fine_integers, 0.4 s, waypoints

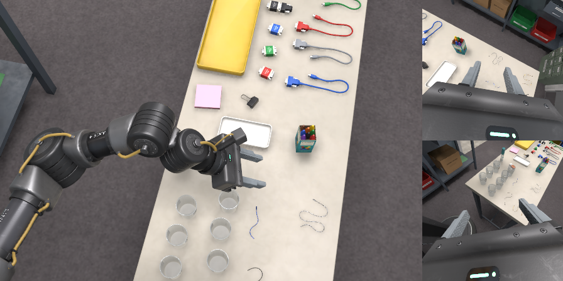R 436 -95 1154, 17 78 -60, 96 -1 27, 110. L 712 275 1144, 65 -36 -67, -47 -88 2, 52. Camera 455 9 2143, 19 35 -92, 85 -53 -3
43649,-9537,115406,-16439,-18558,-10816,11000,71186,27460,114363,26133,-6465,11475,5156

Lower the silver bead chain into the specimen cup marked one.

43608,-9540,115427,-16425,-18557,-10820,11000,85798,19476,110349,26596,-6599,11079,5156
